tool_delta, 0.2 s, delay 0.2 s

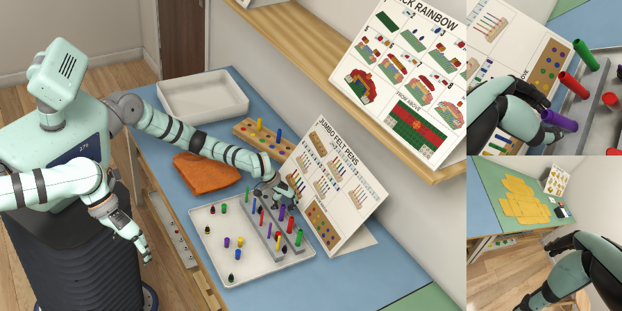R -189 877 640, 0 100 0, 81 0 -58, 81, tips 13 -10 103, 18 89 104, 3 90 105. L 227 1194 1057, 0 100 0, -100 0 7, 31, tips 12 -18 105, 17 -61 105, 4 -61 106. Base. Camera 2064, 3 67 74, 100 -5 0

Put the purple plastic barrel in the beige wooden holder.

R500500500 L500500500500500500492t501494500i501503501m499503501
